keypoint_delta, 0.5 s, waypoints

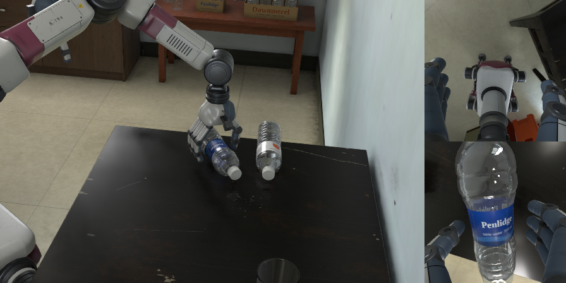R 39 820 1291, 0 100 0, -92 0 -39, 88, tips 0 -53 145, 23 52 147, 0 52 147, -23 52 147. L -417 632 1472, 0 100 0, 73 0 -69, 126, tips 0 76 145, 23 -74 147, 0 -74 147, -23 -74 147. Camera 860, 2 53 85, 100 -4 0

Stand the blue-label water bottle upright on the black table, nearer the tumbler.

R501500500467500487529499512t500513500i500478500m500478500r500478500 L501500499499500501499499501
